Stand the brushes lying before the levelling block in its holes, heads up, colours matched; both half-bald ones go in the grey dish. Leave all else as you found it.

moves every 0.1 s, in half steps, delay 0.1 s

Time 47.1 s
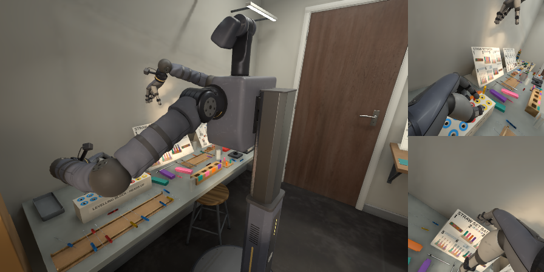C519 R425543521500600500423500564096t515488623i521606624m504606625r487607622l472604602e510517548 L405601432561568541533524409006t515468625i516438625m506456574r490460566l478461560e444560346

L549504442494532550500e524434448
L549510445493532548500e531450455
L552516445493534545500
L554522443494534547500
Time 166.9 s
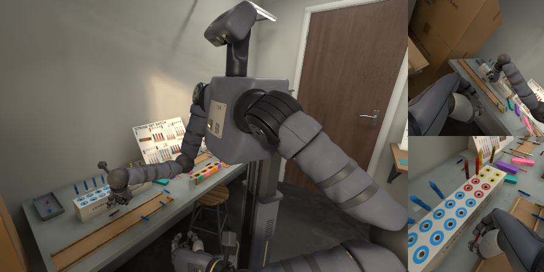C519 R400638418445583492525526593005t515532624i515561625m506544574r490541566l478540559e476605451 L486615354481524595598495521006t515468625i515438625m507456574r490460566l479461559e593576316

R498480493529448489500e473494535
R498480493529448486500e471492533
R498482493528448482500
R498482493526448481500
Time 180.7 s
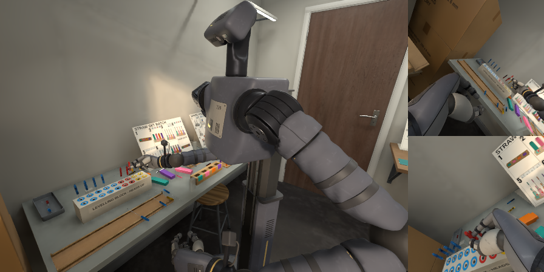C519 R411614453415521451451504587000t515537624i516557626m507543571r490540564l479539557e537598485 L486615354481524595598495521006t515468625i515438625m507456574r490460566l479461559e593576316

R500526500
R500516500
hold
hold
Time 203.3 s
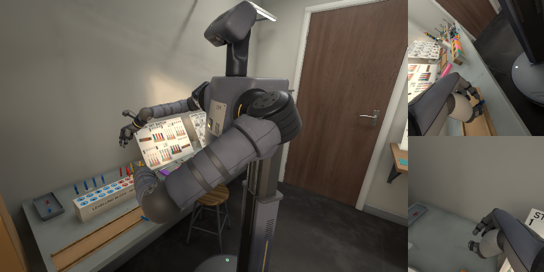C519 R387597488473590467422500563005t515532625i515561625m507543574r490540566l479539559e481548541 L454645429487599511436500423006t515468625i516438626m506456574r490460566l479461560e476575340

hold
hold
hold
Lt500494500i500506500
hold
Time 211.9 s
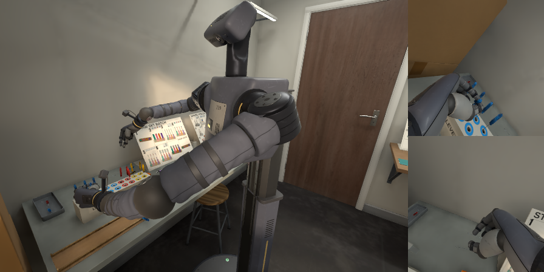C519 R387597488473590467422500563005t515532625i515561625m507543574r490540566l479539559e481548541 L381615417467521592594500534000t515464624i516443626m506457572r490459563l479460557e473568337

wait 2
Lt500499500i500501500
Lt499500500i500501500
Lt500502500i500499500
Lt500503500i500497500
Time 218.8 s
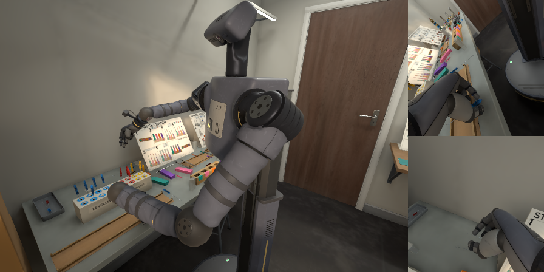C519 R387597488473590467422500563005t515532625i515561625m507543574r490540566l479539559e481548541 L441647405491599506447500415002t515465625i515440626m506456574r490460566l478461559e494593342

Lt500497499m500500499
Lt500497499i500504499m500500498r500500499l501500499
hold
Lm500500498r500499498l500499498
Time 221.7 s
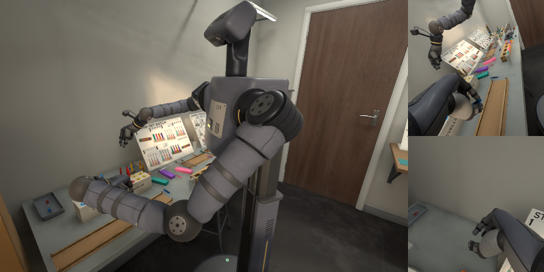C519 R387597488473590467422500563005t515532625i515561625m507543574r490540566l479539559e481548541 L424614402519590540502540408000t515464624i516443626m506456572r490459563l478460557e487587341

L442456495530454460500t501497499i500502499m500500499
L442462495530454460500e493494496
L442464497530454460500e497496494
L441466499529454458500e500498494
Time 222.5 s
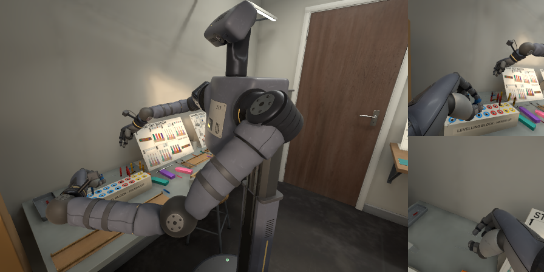C519 R387597488473590467422500563005t515532625i515561625m507543574r490540566l479539559e481548541 L399597403519547586580544458000t515464624i516443625m506456571r490459563l478460557e485586342

L441484510526454458500e509508503
L442488514526454458500e504504498
L445490517523458458500e499498499
L448494517520462464500e493496504
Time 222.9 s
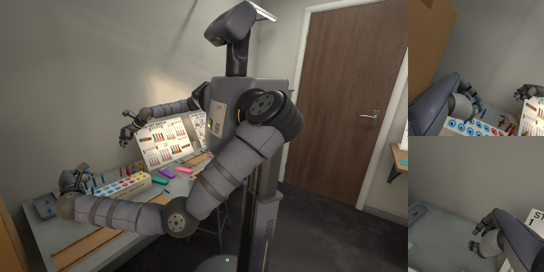C519 R387597488473590467422500563005t515532625i515561625m507543574r490540566l479539559e481548541 L384592406499524597599516497000t515464624i516443625m506456571r490459563l478460557e486586342

L452500518516466468500e489490503
L465506517511474477500e486486498
L476508511508484486500e489486497
L487510505504492493500
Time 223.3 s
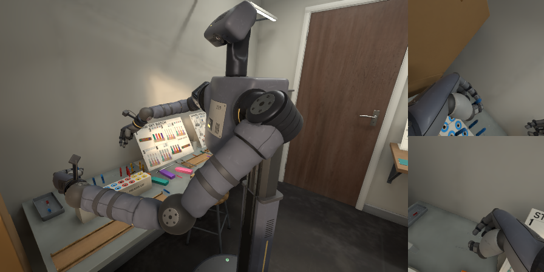C519 R387597488473590467422500563005t515532625i515561625m507543574r490540566l479539559e481548541 L375592409485517597599498516000t515464624i516443625m506456571r490459563l478460557e483584342

hold
hold
hold
L501516501500500503500
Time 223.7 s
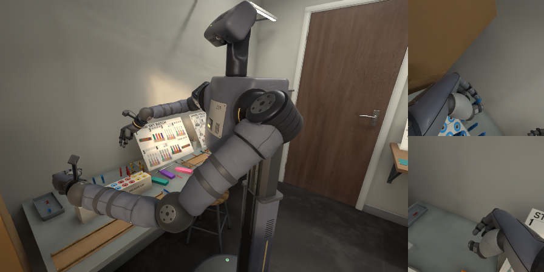C519 R387597488473590467422500563005t515532625i515561625m507543574r490540566l479539559e481548541 L374593409483516597598496518000t515464624i516443625m506456571r490459563l478460557e482583342

L501530501500500506500e505510518
L501530501e503506514
L500520500500500503500e500502508
L500514500e499500504
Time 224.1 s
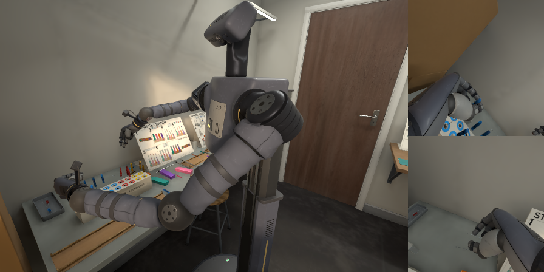C519 R387597488473590467422500563005t515532625i515561625m507543574r490540566l479539559e481548541 L374598410483515597598499518000t515464624i516443625m506456571r490459563l478460557e483585346

L501510499e499498501
L501508499e499498499
L501512499e499498501
L500522500e497500506
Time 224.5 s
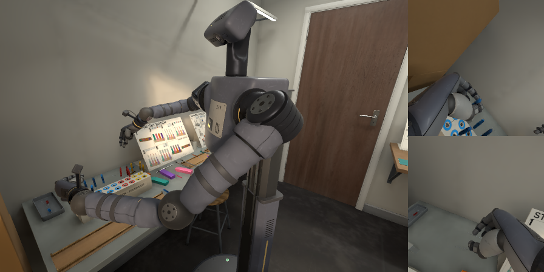C519 R387597488473590467422500563005t515532625i515561625m507543574r490540566l479539559e481548541 L374601409482515597598499518000t515464624i516443625m506456571r490459563l478460557e483584346

L500530500e496500513
L500540500e495498517
L500542500e494496521
L500542500e491494524
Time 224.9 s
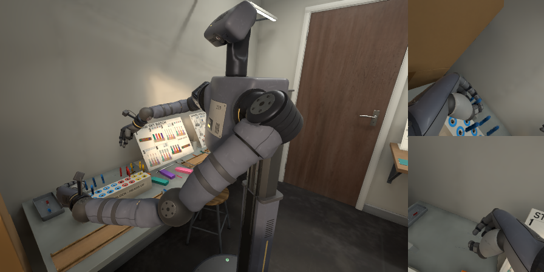C519 R387597488473590467422500563005t515532625i515561625m507543574r490540566l479539559e481548541 L374609410483515597598499518000t515464624i516443625m506456571r490459563l478460557e482584349

L501538499e489492523
L501526501e491492516
L500516500e493494507
Le496496504
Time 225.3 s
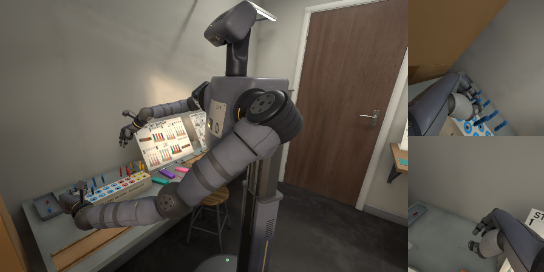C519 R387597488473590467422500563005t515532625i515561625m507543574r490540566l479539559e481548541 L374615410482515597598499518000t515464624i516443625m506456571r490459563l478460557e480582353

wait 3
Lt500498500i500501500
Lt500499500i500501500
Lt500502500i500499500
Lt500503500i500497500
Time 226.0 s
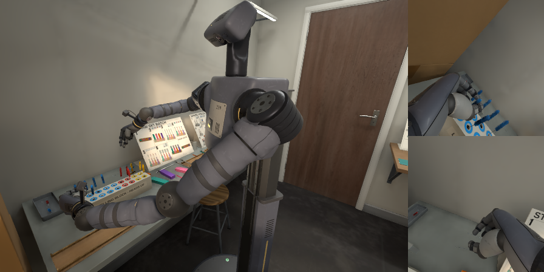C519 R387597488473590467422500563005t515532625i515561625m507543574r490540566l479539559e481548541 L374615410483515597598499518000t515464625i516442626m506456571r490459563l478460557e480582353

Lt500504500
Li499497500
Lm500500502r500500501l500500501
Lr500500502
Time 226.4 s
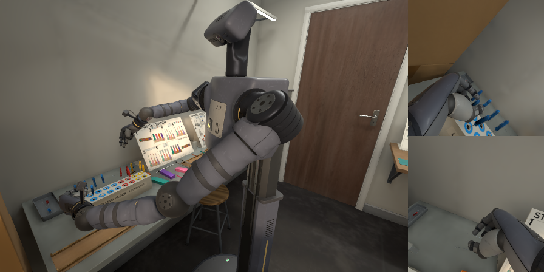C519 R387597488473590467422500563005t515532625i515561625m507543574r490540566l479539559e481548541 L374615410483515597598499518005t515468625i516439626m506456571r490459563l478460557e480582353

Li500499500m500500502
Lm500500501l501500501
Lm500500501
hold
L503490494499502501500r500501501l500501501
L505474483497504506500e505502460
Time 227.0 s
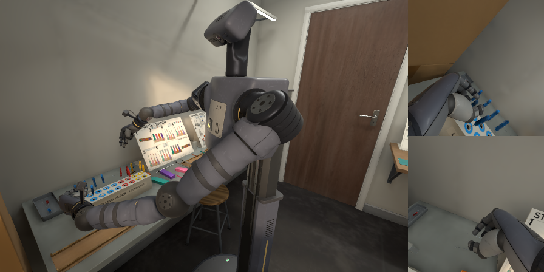C519 R387597488473590467422500563005t515532625i515561625m507543574r490540566l479539559e481548541 L374615410483515597598499518006t515468625i516438626m506456574r490459565l479460559e480582352

L515454478489512514500e507500440
L526438481479524525500
L538436489470532535500
L544444497466536539500
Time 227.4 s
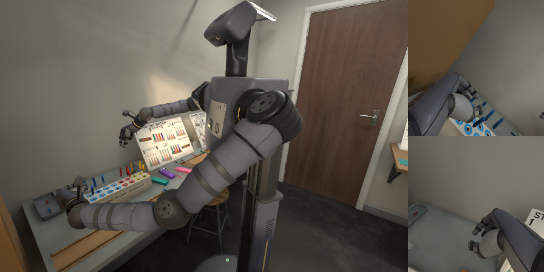C519 R387597488473590467422500563005t515532625i515561625m507543574r490540566l479539559e481548541 L379605406492524597599514505006t515468625i516438626m506456574r490460566l478461560e481581339

L548456504463536542500
L551466510460534542500
L557476513457532539500e501472446
L561482517456530538500e501466443
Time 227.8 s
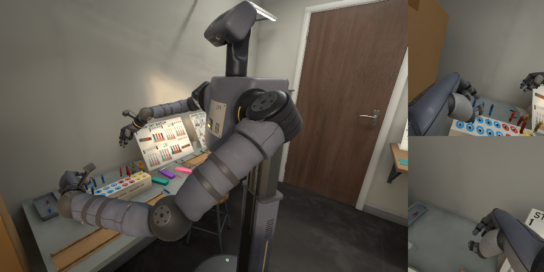C519 R387597488473590467422500563005t515532625i515561625m507543574r490540566l479539559e481548541 L390597407504551586588540473006t515468625i516438626m506456574r490460566l478461560e482576328

L564490517456528535500e500462448
L566496521454526534500
L567504522451526531500
L569512524450526530500
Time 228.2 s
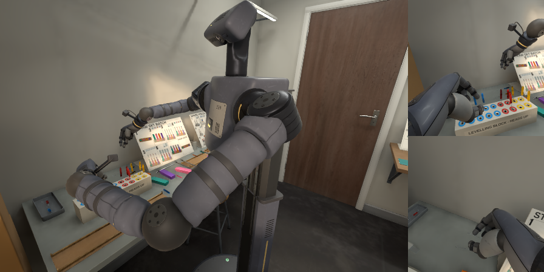C519 R387597488473590467422500563005t515532625i515561625m507543574r490540566l479539559e481548541 L404597410502578563567546442006t515468625i516438626m506456574r490460566l478461560e481567317

L569518524450524527500
L571524524451522523500
L571530524452520521500e470432499
L571536524452520518500
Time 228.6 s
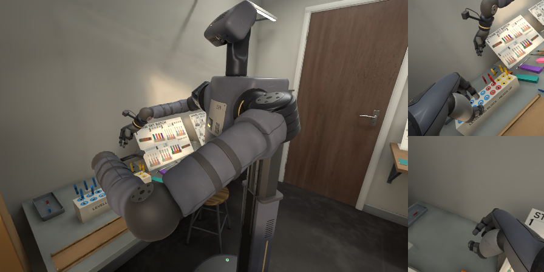C519 R387597488473590467422500563005t515532625i515561625m507543574r490540566l479539559e481548541 L420603414492596527546528416006t515468625i516438626m506456574r490460566l478461560e476552314

L571542524454520514500
L570544522456518511500
L561538517468514508500
L548524513479510505500
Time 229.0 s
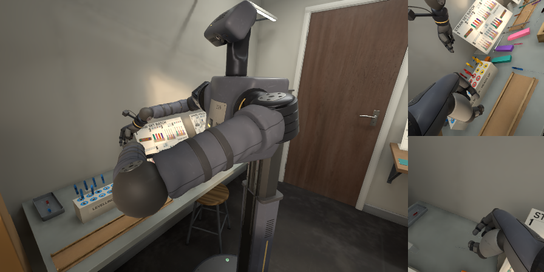C519 R387597488473590467422500563005t515532625i515561625m507543574r490540566l479539559e481548541 L433611417485599501534506406006t515468625i516438626m506456574r490460566l478461560e472550320

L533514506
L514506502497502500500
hold
hold
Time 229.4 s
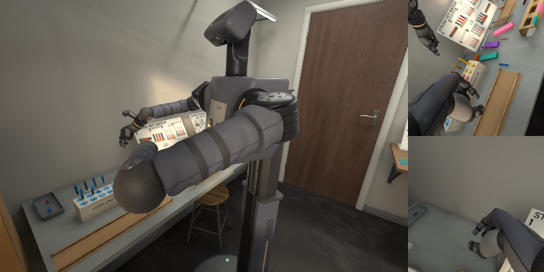C519 R387597488473590467422500563005t515532625i515561625m507543574r490540566l479539559e481548541 L439614418484598495531500405006t515468625i516438626m506456574r490460566l478461560e471551321

L500498500
B497500501
B489500505
B478500512
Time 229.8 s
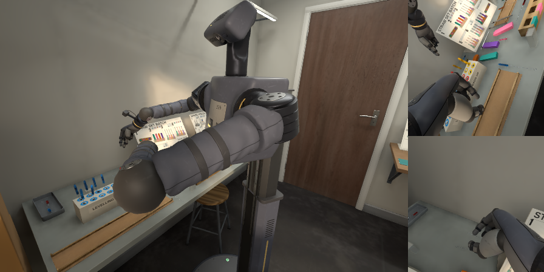C519 R388597487474591467422500562005t515532625i515561625m507543574r490540566l479539559e482548541 L441614418484599495532500405006t515468625i516438626m506456574r490460566l478461560e473551321

B466499518
B456499523
B447499525
R503498500 B441499529
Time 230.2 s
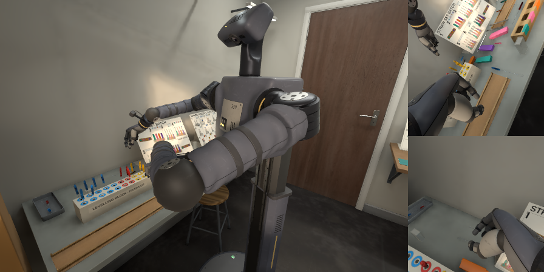C519 R400597485476591465418500557005t515532625i515561625m507543574r490540566l479539559e491548544 L457614419484599494537500407006t515468625i516438626m506456574r490460566l478461560e496551324

L501500501 B436498533
B434498535
L501500499 B434498533
B436498532
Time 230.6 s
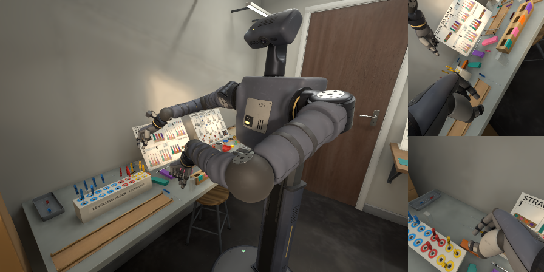C519 R422597482479590463412500548005t515532625i515561625m507543574r490540566l479539559e504548550 L486614422485599492547500412006t515468625i516438626m506456574r490460566l478461560e531551332

R500500500 B440498530
B447499526
B456499521
B467499517
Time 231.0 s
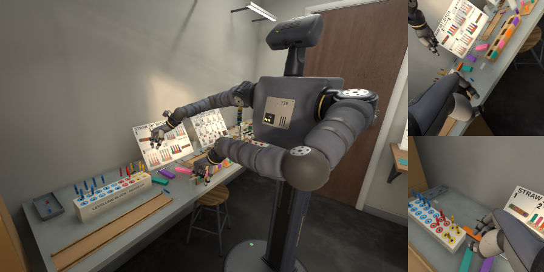C519 R437596482482590461409500542005t515532625i515561625m507543574r490540566l479539559e514548556 L504614427485598491553500415006t515468625i516438626m506456574r490460566l478461560e559551341

R496502499 L496502499 B478500512
B490500504
B498500499
B501500493
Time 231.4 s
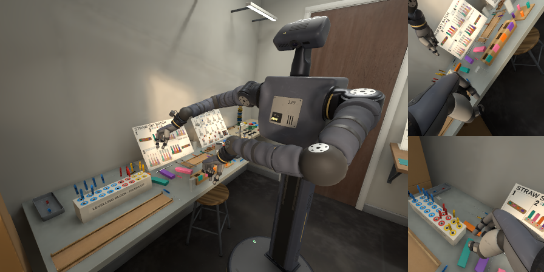C519 R441596482483590461408500540005t515532625i515561625m507543574r490540566l479539559e517548558 L509614429485598491555500416006t515468625i516438626m506456574r490460566l478461560e566551343

B502500485
B503500478
R503498506 B503500471
L500500503 B504500465
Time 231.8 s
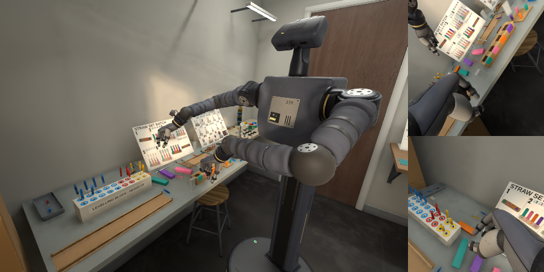C519 R442596491480590462411500545005t515532625i515561625m507543574r490540566l479539559e523548562 L506614434485599492550500413006t515468625i516438626m506456574r490460566l478461560e558551345

B504500458
B505500452
B506499446
R501500501 B507499441
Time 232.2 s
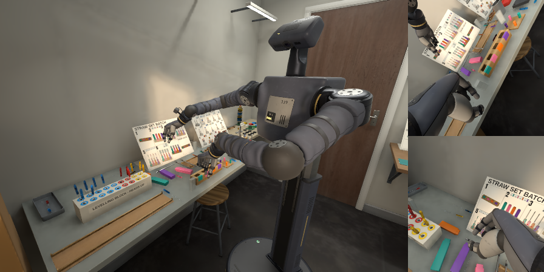C519 R447597513475590465418500557005t515532625i515561625m507543574r490540566l479539559e537548572 L503614447484599494537500407006t515468625i516438626m506456574r490460566l478461560e542551352

B506499437
B507499433
L501498501 B508499428
R501500501 B508499425
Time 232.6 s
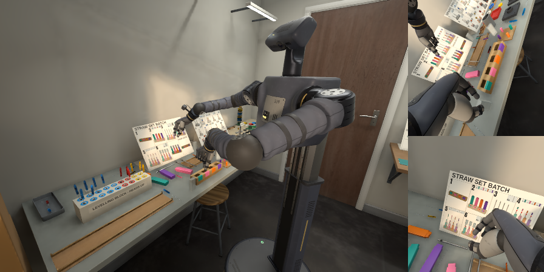C519 R461597545468590472433500575005t515532625i515561625m507543574r490540566l479539559e560548581 L501614468483599498515500401006t515468625i516438626m506456574r490460566l478461560e520551365

B508499422
B508499419
B509499417
B509499416
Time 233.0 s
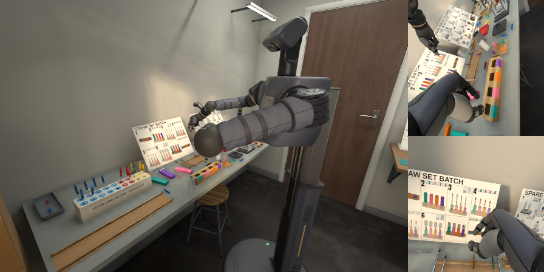C519 R481597572463590479451500587005t515532625i515561625m507543574r490540566l479539559e589548586 L504614488483599501494500400006t515468625i516438626m506456574r490460566l478461560e498551386

L500500500 B509499415
B508499414
B509499414
R503498500 B509499415
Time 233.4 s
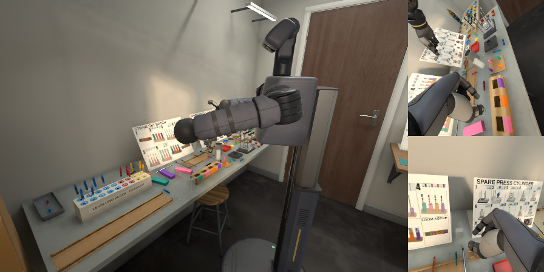C519 R512597597459590489474500597005t515532625i515561625m507543574r490540566l479539559e619548583 L512614510484599505468500405006t515468625i516438626m506456574r490460566l478461560e481551413

B508499417
B508499419
B508499421
B508499424
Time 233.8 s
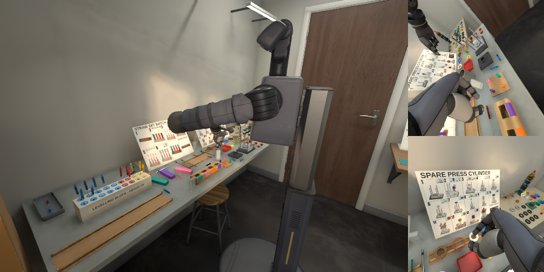C519 R551597615457590501501500600005t515532625i515561625m507543574r490540566l479539559e647549574 L527614531486599510444500417006t515468625i516438626m506456574r490460566l478461560e472551442

R499500499 B507499427
B507499431
B507499436
B506499441
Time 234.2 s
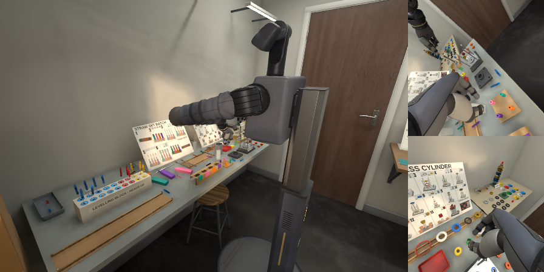C519 R578597620458590508519500598005t515532625i515561625m507543574r490540566l479539559e669549561 L540614542488599512430500429006t515468625i516438626m506456574r490460566l478461560e469551468

B505499447
L499500499 B505499452
R499498499 B504499458
B503499464
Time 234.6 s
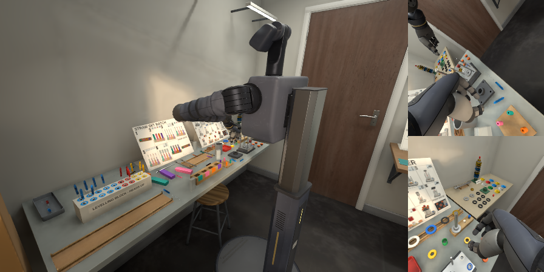C519 R601597621460590514533500594005t515532625i515561625m507543574r490540566l479539559e682548549 L552614549490599514420500440006t515468625i516438626m506456574r490460566l478461560e471551486

B503499470
R499500499 B503499476
B501499484
R497500500 L497500500 B500499491
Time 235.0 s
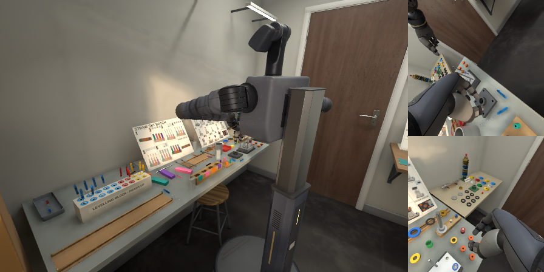C519 R612597620461590517540500592005t515532625i515561625m507543574r490540566l479539559e687548543 L558614552491599514416500445006t515468625i516438626m506456574r490460566l478461560e473551495

hold
R499498499
L499500499
hold
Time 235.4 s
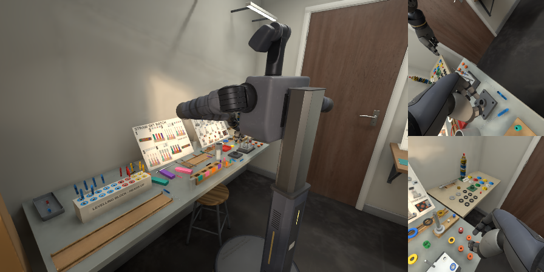C519 R613597620461590518541500591005t515532625i515561625m507543574r490540566l479539559e688548542 L558614552491599514416500446006t515468625i516438626m506456574r490460566l478461560e473551496

hold
L496516499 B500500500
L491536497499500499500
L486554498493500496500
L482558499490502493500
